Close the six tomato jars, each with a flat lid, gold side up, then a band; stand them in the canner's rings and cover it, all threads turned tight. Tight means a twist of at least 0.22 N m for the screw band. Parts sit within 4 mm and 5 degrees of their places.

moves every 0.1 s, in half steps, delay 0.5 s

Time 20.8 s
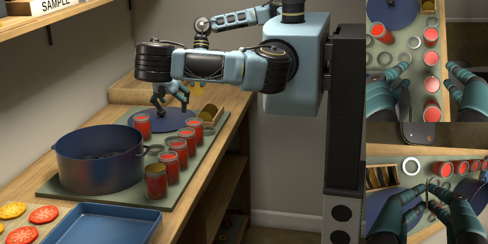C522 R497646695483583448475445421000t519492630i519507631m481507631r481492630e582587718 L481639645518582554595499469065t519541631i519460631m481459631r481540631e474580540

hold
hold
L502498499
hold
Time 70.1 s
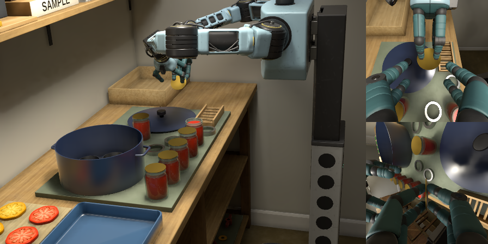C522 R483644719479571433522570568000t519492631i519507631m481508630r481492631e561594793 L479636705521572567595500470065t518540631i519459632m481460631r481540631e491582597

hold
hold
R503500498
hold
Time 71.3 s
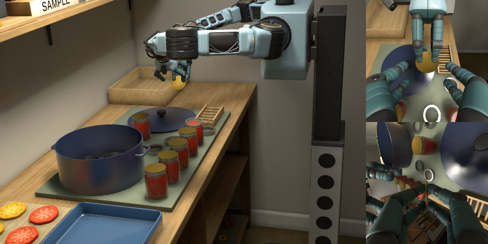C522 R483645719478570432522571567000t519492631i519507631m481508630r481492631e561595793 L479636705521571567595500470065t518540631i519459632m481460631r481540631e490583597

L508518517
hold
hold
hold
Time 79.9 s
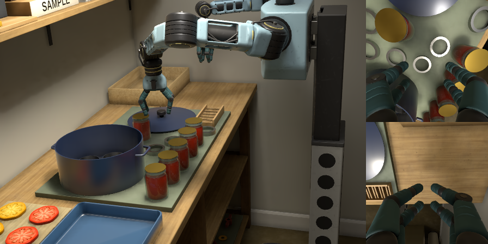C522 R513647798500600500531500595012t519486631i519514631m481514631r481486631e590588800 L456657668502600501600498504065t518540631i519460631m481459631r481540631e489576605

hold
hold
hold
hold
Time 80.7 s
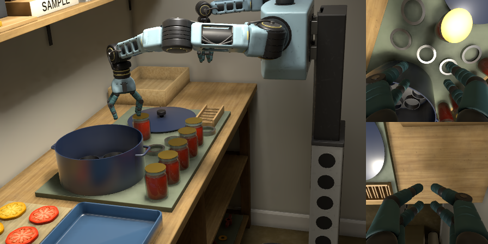C522 R513647798500600500531500595012t519486631i519514631m481514631r481486631e590588800 L435657666500600500597500522065t518540631i519459631m481459631r481540631e487580614

L500622500e496568531
L500626497e500568536
L502620499
L503594498
L503568498
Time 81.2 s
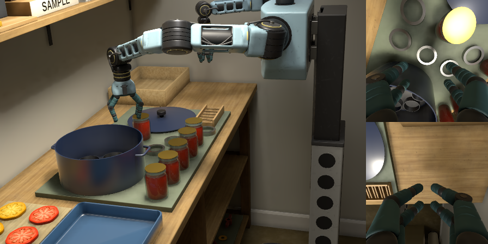C522 R513646798500600500531500595012t519486631i519514631m481514631r481486631e590588800 L435663667500600500597500522067t518542631i519458631m481459631r481542631e487585615

L503538498
hold
hold
hold
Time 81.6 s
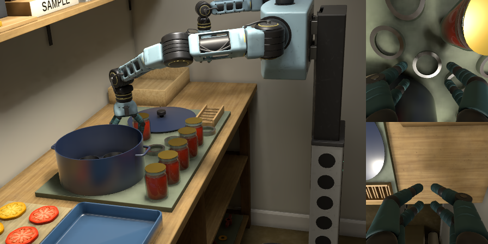C522 R513647798500600500531500595012t519486631i519514631m481514631r481486631e590589800 L435684667501600500597499522068t518542631i519458631m481458631r481542631e487596621

hold
Lt500489500i500511500m500512500r500488500
hold
Lt500488500i500512500m500512500r500488500
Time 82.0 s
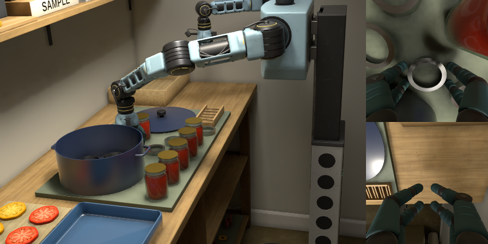C522 R513646798500600500531500595012t519486631i519514631m481514631r481486631e590589800 L435690667500600500598500522068t518542631i519458631m481458631r481542631e487599622

Lt500496499i500506499m500507499r500493499
Lt500486497i500523495m500524495r500477495
Lt500476493i500538488m500539487r500463488
Lt500473492i500542485m500543484r500459485
Li500541485
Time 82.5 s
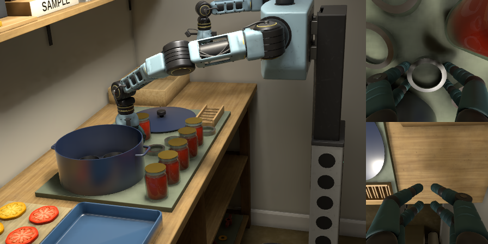C522 R513647798500600500531500595012t519486631i519514631m481514631r481486631e590589800 L435690667500600500598500522056t518535632i519463632m481463631r481536631e487599622

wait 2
L502480496
L502450496
L502410499
Re493500498 L502376499e496426470
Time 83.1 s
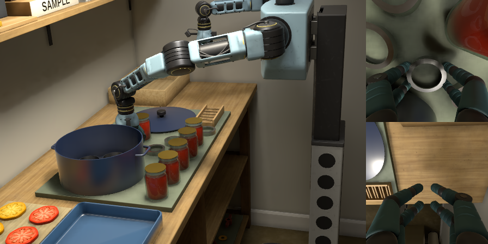C522 R513647798500600500531500595012t519486631i519514631m481514631r481486631e590589800 L435690667500600500597500522053t519533630i519464631m481464631r481534631e487599622

L505356506500488500500e500420474
L511354514500468500500e503418485
L518380529500438500500e506434501
L524424547500408500500e503458526
L530464560500384497500e504476543
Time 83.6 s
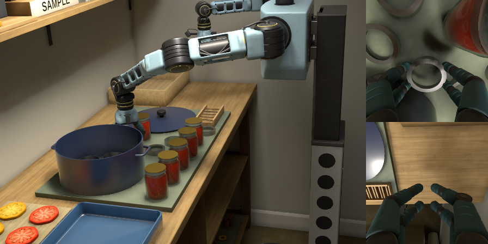C522 R513647798500600500531500595012t519486631i519514631m481514631r481486631e590589800 L435679667499600500597500522053t519533630i519464631m481464631r481534631e486592618

L533488568500372497500e502488557
L533496568502368499500e502490560
L533498568500368500500
L533498561500378500500
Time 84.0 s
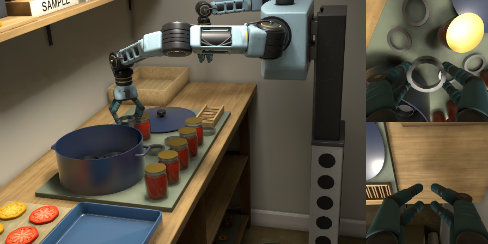C522 R513646798500600500531500595012t519486631i519514631m481514631r481486631e590589800 L436660670499600500591501542053t519533630i519464631m481464631r481534631e487580617

L528498552500398500500
L520500535500428500500
L512500518501458502500
hold
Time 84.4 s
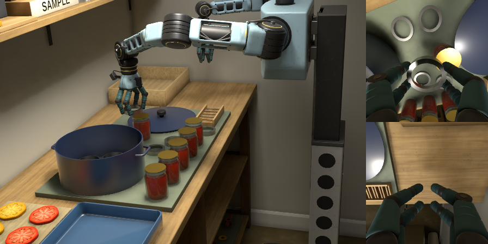C522 R513647798500600500531500595012t519486631i519514631m481514631r481486631e590589800 L441658681500600500542500591053t519533630i519464631m481464631r481534631e488578625

hold
hold
hold
L499518498500500497500t500471491i501546480m501548479r501455481
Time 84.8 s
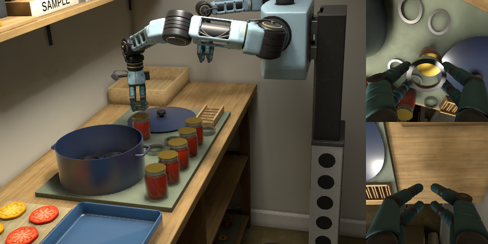C522 R513647798500600500531500595012t519486631i519514631m481514631r481486631e590588800 L445658690500600499486501599053t519533630i519464631m481464631r481534631e488578631

L497540500499500496500t500468489i501550476m501551475r501451477
L497556500t500467488i501551475m501552474r501450476
L499556498t499467488e502534519
L500544497e501526517
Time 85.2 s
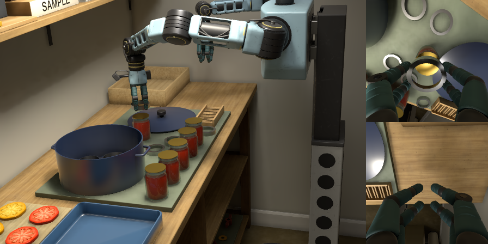C522 R513646798500600500531500595012t519486631i519514631m481514631r481486631e590588800 L446658690500600499483500599053t519533630i519464631m481464631r481534631e488577631

L502532496500508500500
L502518496501546502500
L505510496500588500500
L505510496500624500500e498516501
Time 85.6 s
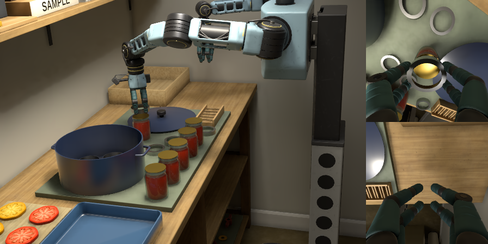C522 R513647798500600500531500595012t519486631i519514631m481514631r481486631e590588800 L445665690502600499483501599052t520533630i519465631m481465631r481534631e488583634

L505512496500638500500e498512501
L503512495500644500500
L503512495500646500500
L503512495500646500500
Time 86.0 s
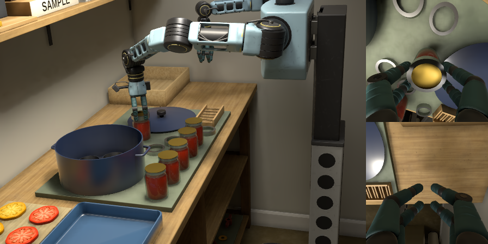C522 R513646798500600500531500595012t519486631i519514631m481514631r481486631e590588800 L445668690501600499503501600052t519533630i519465631m481465631r481534631e488585634

L503512495499646498500e499516496
L503512495499646498500e500510497
L503512495500646500500
L503512495500646500500i501551476m501551475r501450476
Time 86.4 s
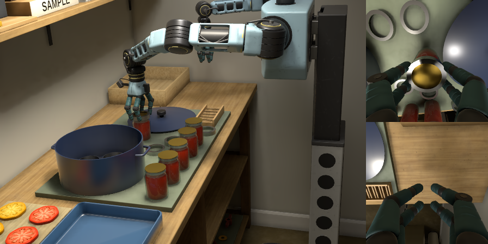C522 R513646798500600500531500595012t519486631i519514631m481514631r481486631e589588800 L445669690500600498572501569052t519533630i519465631m481465631r481534631e488586633

L502512493500646500500
L501512494500646500500e496514495
L501512494500646500500e499512496
L501512494500646500500t499468489i501551475m501551474r501450476e500510497
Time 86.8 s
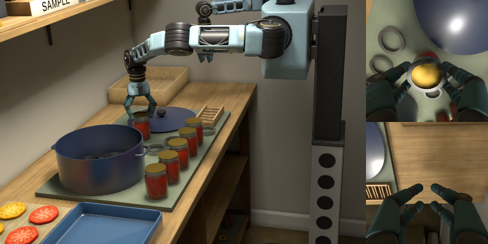C522 R513647798500600500531500595012t519486631i519514631m481514631r481486631e589589800 L445669690499600499600501505052t519533630i519465631m481465631r481534631e488587632

L501512494498646501500i501551475m501552474r501450476
L501512494498646501500i501551475m501551474r501450476
L501512494500644500500i501551476m501551475r501450476
L501512494500644500500i501551475m501551474r501450475e498514501
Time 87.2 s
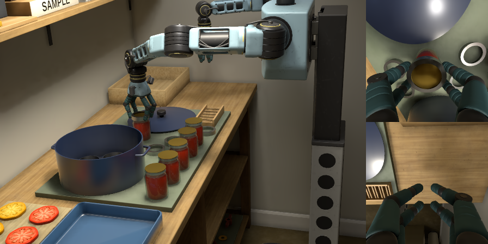C522 R513646798500600500531500595012t519486631i519514631m481514631r481486631e589588800 L445669690498600500572501430052t519533630i519465631m481465631r481534631e487589630

L502512496499646498500i501551476m501552474r501450476
L500512497498646501500i501551475m501551474r501450475
L500512497500646500500i501551475m501551474r501450475
L500512497500646500500i501551475m501552474r501450475e502514506
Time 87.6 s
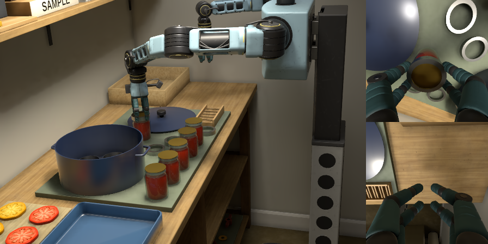C522 R513646798500600500531500595012t519486631i519514631m481514631r481486631e589589800 L445669690498600501499501400052t519533630i519465631m481465631r481534631e487590629

L502512496500646500500i501551475m501551474r501450475e500512510
L500512497498646501500i501551475m501551474r501450475e502510512
L500512497500646500500i501551475m501551474r501450475e502516509
L502510496500646500500i501551475m501551474r501450475e500512510
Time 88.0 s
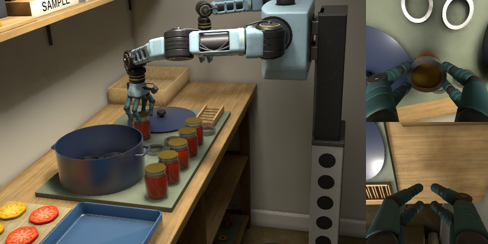C522 R513646798500600500531500595012t519486631i519514631m481514631r481486631e589589800 L445669690500600502426501432052t519533630i519465631m481465631r481534631e487592628

L502508496500638500500i502550476m501551475r502450476
L503506498500600500500i502551475m502551474r502450475
L502506496500556500500i502551475m502551474r502450475
Li502551475m502551474r502450475
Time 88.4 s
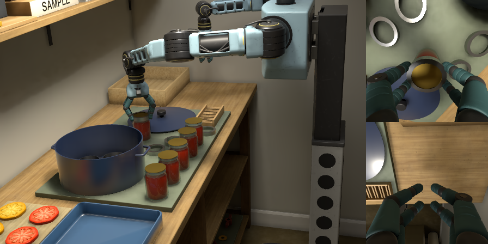C522 R513647798500600500531500595012t519486631i519514631m481514631r481486631e589588800 L445669690501600501400501507052t519533630i519465631m481465631r481534631e487593629

L502506496i502551475m502551474r502450475
Li502551475m502551474r502450475
Li502551475m502551474r502450475
L502504496t500483496i501529492m501529492r501472492
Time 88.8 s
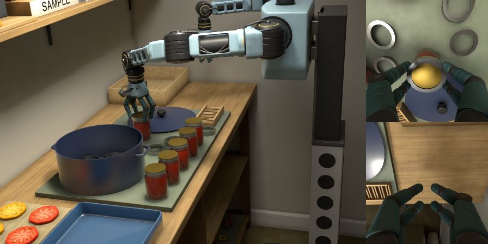C522 R513647798500600500531500595012t519486631i519514631m481514631r481486631e589589800 L445669690502600500428501569052t519533630i519465631m481465631r481534631e487594630

L503502495t500501500i500501500m500501500r500501500
L503500495t500502500i500498500m500498500r500502500
Lt500504500i500496500m500496500r500504500
L503496498500476500500t500503500i500496500m500496500r500503500
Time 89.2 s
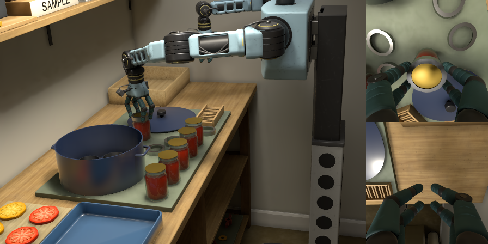C522 R513646798500600500531500595012t519486631i519514631m481514631r481486631e589589800 L445669690502600500432501573053t519534630i519465631m481465631r481535631e487594630

L503488498500434500500
L503484498500394500500e500490497
L502484496500372500500t500501500e500484497
L502488496500364500500
L502492496500360500500
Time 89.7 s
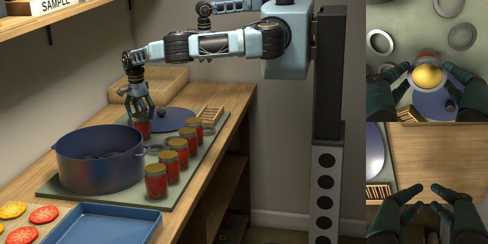C522 R513647798500600500531500595012t519486631i519514631m481514631r481486631e590589800 L445670690502600500430501571060t519538630i519461631m481461631r481539631e487594629

L503496498500360500500t500501501
L502496496500360500500e500492503
L503498498500360500500
L503498498500360500500
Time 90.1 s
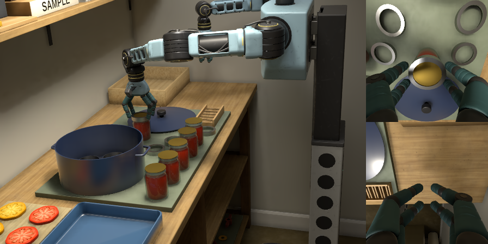C522 R513646798500600500531500595012t519486631i519514631m481514631r481486631e590589800 L445667690501600501401501516063t519539630i519460631m481460631r481540631e487591628

L502500499500358500500e501494507
L502500499500360500500
L500502497500360500500
Re494500499 L502504496500360500500e502494509
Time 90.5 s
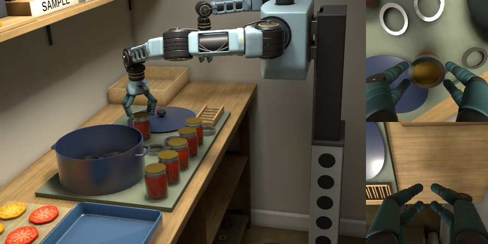C522 R513646798500600500531500595012t519486631i519514631m481514631r481486631e590588800 L445667690500600501419501441064t519540631i519460631m481460631r481540631e487590628

L502508496501358502500
L503512498501358502500
Re496502501 L503514498501384502500e503502513
L503510498500426500500
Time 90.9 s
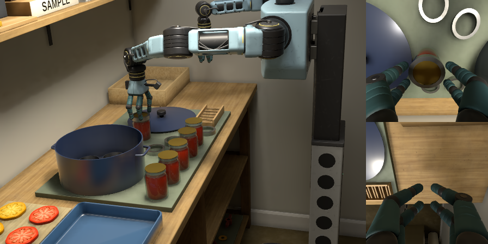C522 R513647798500600500531500595012t519486631i519514631m481514631r481486631e590588800 L445667690499600501486500401064t519540631i519460631m481460631r481540631e487589629

hold
hold
hold
hold
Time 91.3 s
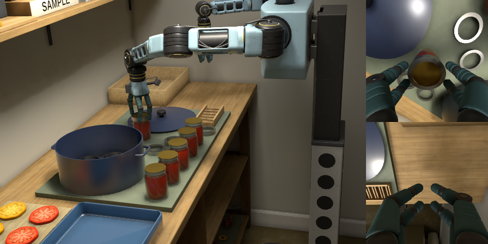C522 R513646798500600500531500595012t519486631i519514631m481514631r481486631e590588800 L445669690498600500559501419064t519540631i519460631m481460631r481540631e487589630

Lt499494500i500506500m500506500r500494500
Lt499498500i500502500m500502500r500498500
Lt500490499i500516499m500516499r500484499
Lt500479495i500534491m500534491r500467491
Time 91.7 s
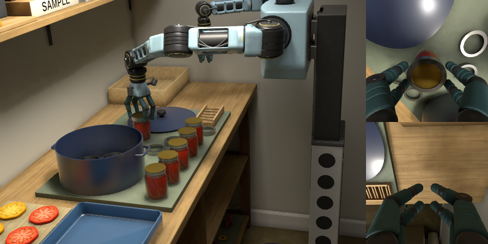C522 R513647798500600500531500595012t519486631i519514631m481514631r481486631e590588800 L445669690498600499571500429064t519540631i519460631m481460631r481540631e487588631

Lt500466489i500550479m500550479r500451479
Lt500466488i500551476m500551476r500449476
hold
hold
L502498496502508499500
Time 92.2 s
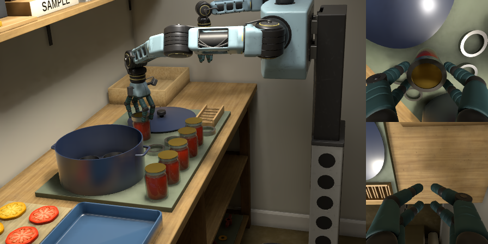C522 R513647798500600500531500595012t519486631i519514631m481514631r481486631e590588800 L445670690498600499570501429054t519535631i519464631m481465631r481535631e487588631

L502502496502546499500
L502506496502592499500
L503510498500628500500e500514500
Re497494500 L503514498500644500500e498516501
L503518498500648500500e499518506
L503522498499650498500e501522507
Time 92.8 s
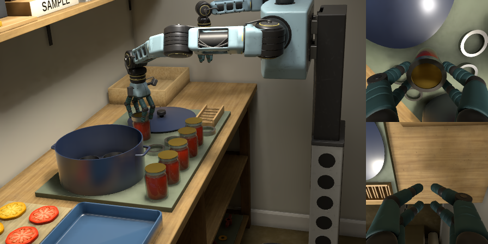C522 R513647798500600500531500595012t519486631i519514631m481514631r481486631e590588800 L445670690498600500566501425053t520533630i519465631m481465631r481534631e487589630

L503522498499650498500e501524507
L503522498499652498500e502524503
L503522498499652498500e502524503
L503522498499650498500e504518505
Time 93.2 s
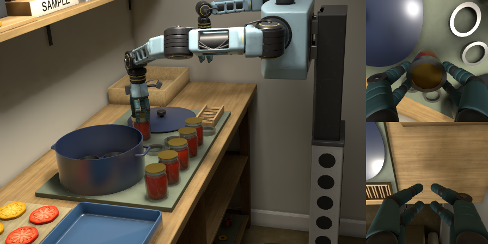C522 R513646798500600500531500595012t519486631i519514631m481514631r481486631e590588800 L445670690498600501508501400053t520533630i519465631m481465631r481534631e487590629

L503522498497650500500e503520508
L503522498497650500500e503520510
L502520496497652500500e503520510
L502520496499644498500e503518510
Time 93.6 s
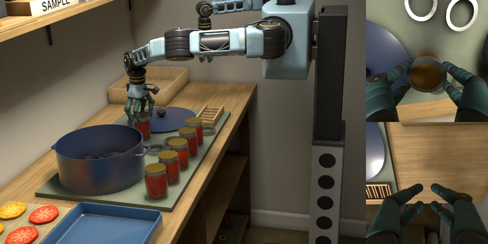C522 R513646798500600500531500595012t519486631i519514631m481514631r481486631e589588800 L445670690499600502431501428053t520533630i519465631m481465631r481534631e487592629

L503520495500604500500e501510504
L501520494500560500500e502508503
L501520494
L501520494
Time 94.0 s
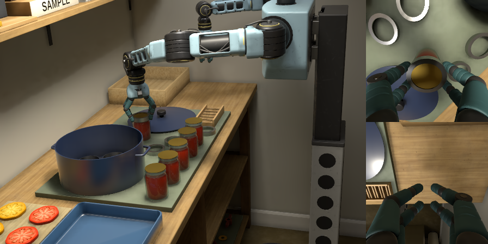C522 R513646798500600500531500595012t519486631i519514631m481514631r481486631e589588800 L445670690501600501401501514053t520533630i519465631m481465631r481534631e487594630

hold
hold
L501508494498502501500t499483497i500529493m500528493r500472493
L501498494498500501500t500499500i500499500m500499500r500501500
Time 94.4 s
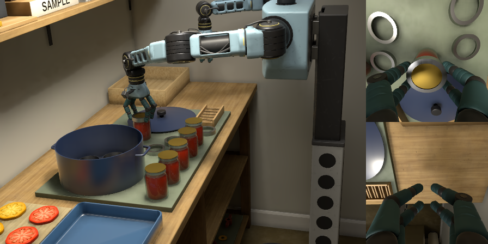C522 R513646798500600500531500595012t519486631i519514631m481514631r481486631e589588800 L445670690502600501416501554052t520533630i519464631m481465631r481534631e487594630

L501496494t500502500i500498500m500498500r500502500
L501496494t500504500i500496500m500496500r500504500
Lt500504500i500497500m500497500r500504500
L505490496
L506464498500496500500i500499500
